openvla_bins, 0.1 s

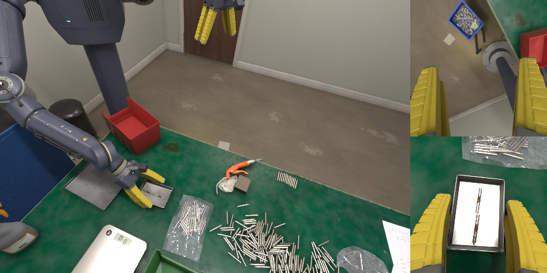R -194 220 767, 61 66 44, -30 71 -64, 82. L 38 -355 718, -7 65 76, -77 44 -45, 110. Camera 756, 7 -65 -76

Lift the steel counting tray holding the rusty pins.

129 122 121 128 129 128 167 128 128 128 128 128 128 255
